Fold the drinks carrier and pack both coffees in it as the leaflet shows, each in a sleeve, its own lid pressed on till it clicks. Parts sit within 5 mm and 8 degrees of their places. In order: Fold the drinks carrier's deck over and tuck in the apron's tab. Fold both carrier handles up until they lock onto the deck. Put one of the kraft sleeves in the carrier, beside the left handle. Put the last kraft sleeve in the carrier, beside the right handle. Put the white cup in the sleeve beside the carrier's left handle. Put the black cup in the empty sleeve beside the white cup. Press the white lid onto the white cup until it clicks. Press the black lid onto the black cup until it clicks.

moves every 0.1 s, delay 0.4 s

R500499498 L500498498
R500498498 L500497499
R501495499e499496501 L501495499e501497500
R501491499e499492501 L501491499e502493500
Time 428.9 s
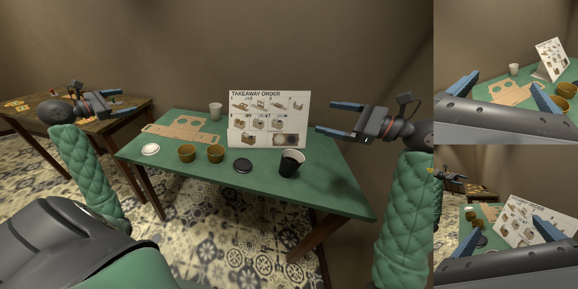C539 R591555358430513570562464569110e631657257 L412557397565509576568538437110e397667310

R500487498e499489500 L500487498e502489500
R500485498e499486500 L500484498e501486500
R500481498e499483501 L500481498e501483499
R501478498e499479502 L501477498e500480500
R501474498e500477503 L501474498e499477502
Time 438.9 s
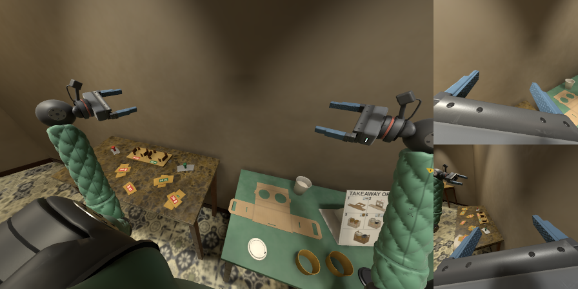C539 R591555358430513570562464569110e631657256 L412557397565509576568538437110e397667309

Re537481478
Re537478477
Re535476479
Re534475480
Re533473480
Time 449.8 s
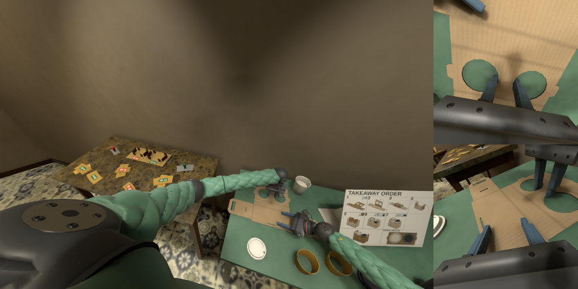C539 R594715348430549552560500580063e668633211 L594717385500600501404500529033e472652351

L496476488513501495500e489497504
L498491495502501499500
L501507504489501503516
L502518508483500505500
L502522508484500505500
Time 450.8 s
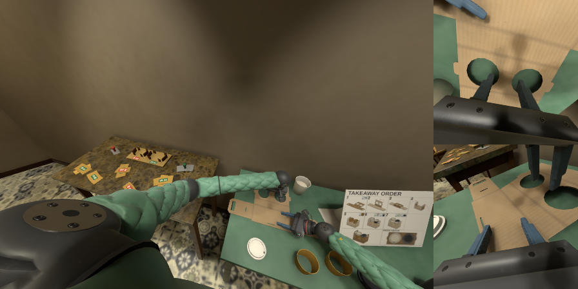C539 R594715348430549552560500580063e668633212 L594711384505598517404500529050e466652352

hold
hold
hold
L499505501498500501500
L499511502496500501474
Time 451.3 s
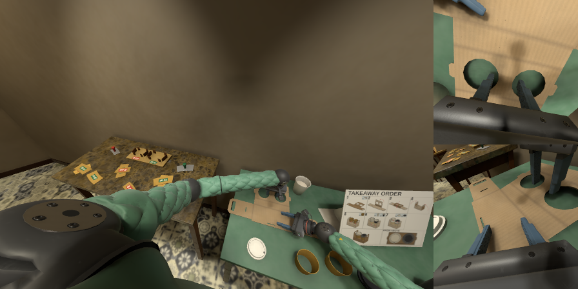C539 R594715348430549552560500580063e668633211 L594713385504599512404500529050e468652352

L499508501497500501500
L499502500
hold
hold
hold
L499497500
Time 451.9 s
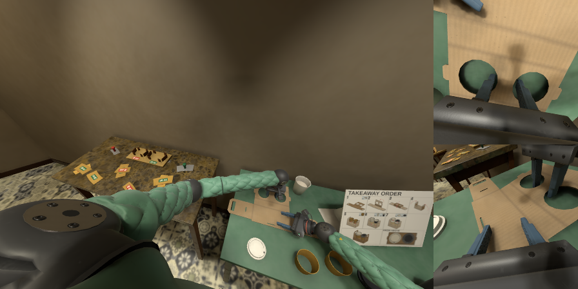C539 R594715348430549552560500580063e668633211 L594717385502600509404500529035e469652351

L498491499505500498500
L498484498510500497500
L497479495514500496500e489498504
L497475492515500495500e487498504
L496474488516500495500e487500502
L495474484516501495500e488501500
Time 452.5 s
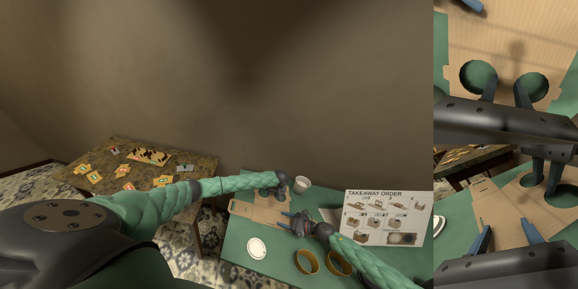C539 R594715348430549552560500580063e668633211 L593715385504599514404500529033e468652351

L493475480515501495500e488502499
L493478477514501495500e490503497
L492482474514501496500e492504496
L492484471513501496500e494505494
L491489470511501497500e495507493
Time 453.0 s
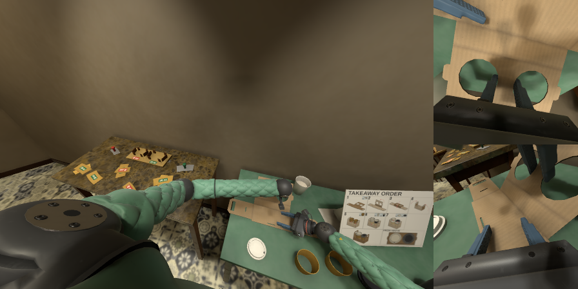C539 R594715348430549552560500580063e668633211 L592703380512589544404500528034e459653352

L491492470510501497500e496507493
L492495473507501498500e498506493
L494497478504500499515e500505494
L496499485
L498499492499501501500
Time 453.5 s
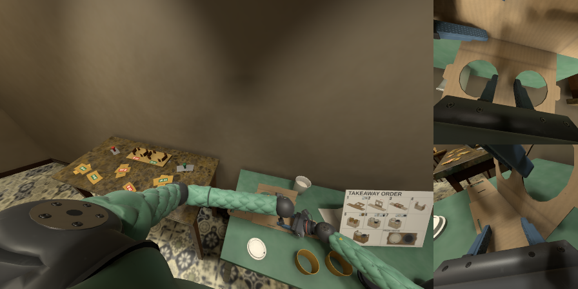C539 R594715348430549552560500580063e669633211 L588696367519573565404500528034e453655349

hold
hold
hold
hold
hold
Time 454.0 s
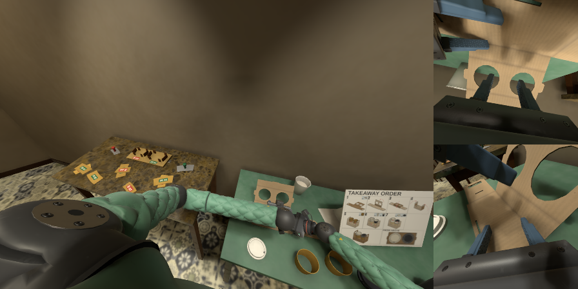C539 R594715349430549552560500580063e669633212 L586695360520569570404500528049e452658347

hold
R499500498
R499494499
R499493501
hold
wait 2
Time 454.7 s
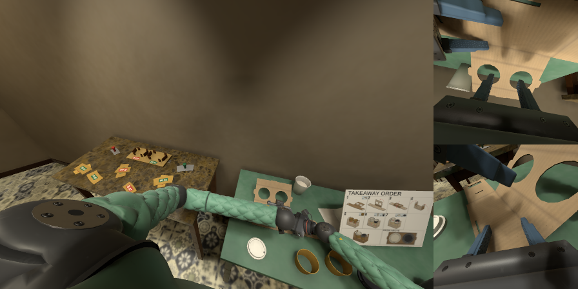C539 R594715348430549552560500580063e669633212 L586696360520569569404499529050e452658347

hold
hold
R502500493499497498491 L498497501498504504497
R506500488497495496487 L497495503497508508500
R516500491495496493500 L497492505496510511500
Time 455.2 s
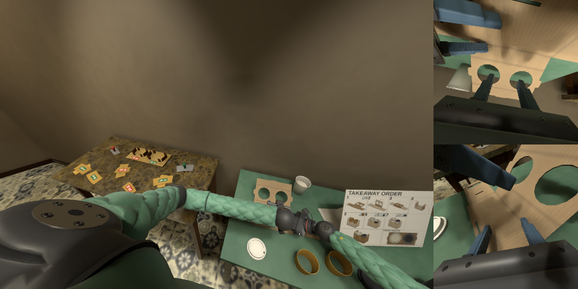C539 R594713348431550552560500580063e670631212 L586696359520569569404499529050e451658346

R522502497494499491500 L496492504496511513491
R517507500496500493500 L496491505495512514500
R505510500 L495492506495512513496
R499508498 L495491509495513512500e504479520
R498508497 L496492513495514512496
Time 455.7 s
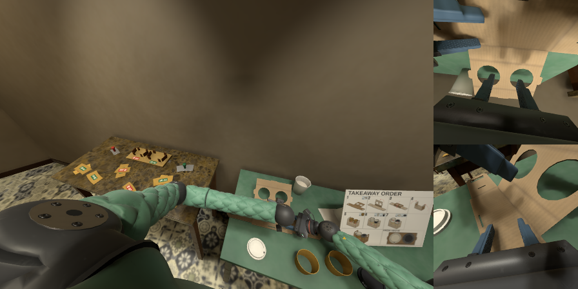C539 R597714345431556546556500583050e673627213 L585694361519574565408491538047e451654350

R498508498499500499500 L498493519495514511500
L500494523495515510496
L500494524495516509500
L498493525495516509496
L498493524495516509500
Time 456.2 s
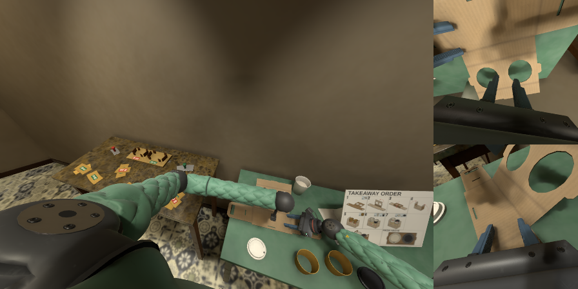C539 R603715346434561545556500583050e675624215 L584690365515583554424475560030e452644361

L498493523495516509496e503476517
L498493522495515509500
L498493524495515509496
L498493523495516509500
L497493523495516508486
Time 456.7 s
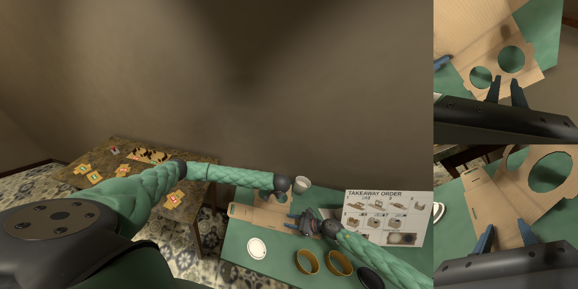C539 R603715346434560545556500583050e675624214 L584688378513590542450470581022e451633369

L497496522494515507500
L498499522492516506500
L499501521492516506500
L498504519492516506500
L499514512494516505500
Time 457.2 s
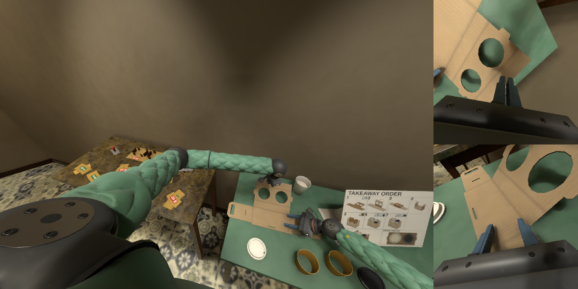C539 R603715345434560545556500583050e674624214 L583685391508595530481472594000e453622377

L499521506497515503500
L496511492498511502500
L494493482498507501500e500496502
L493480476498503501500
L491476471497501501500
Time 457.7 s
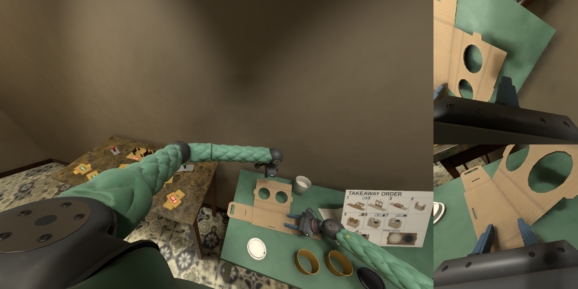C539 R603715345434560545556500583050e675624214 L583688401504599515513485598000e456616379

L489475462495500501500
L488476454494500501500
L487481449495500502500
L486486447495500502500e496504498
L485494445496500501500e496508496
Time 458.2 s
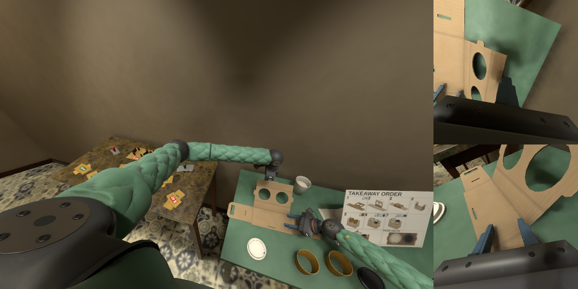C539 R603715345434560545556500583050e675624214 L580685392503599510524489596000e453614380

L485501446497499501532e496512494
L487510452
L488519458498500500540
L490527464499501500523
L491532468499500500505
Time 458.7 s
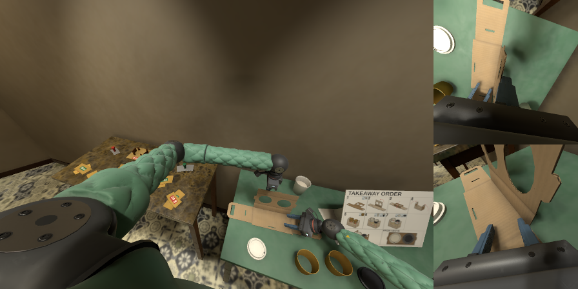C539 R603715345434560545556500583050e675624214 L574676366501600502525498597000e448616380

L492536473
L493538479500500500500
L495534486
L496529491
L497522495e503507496
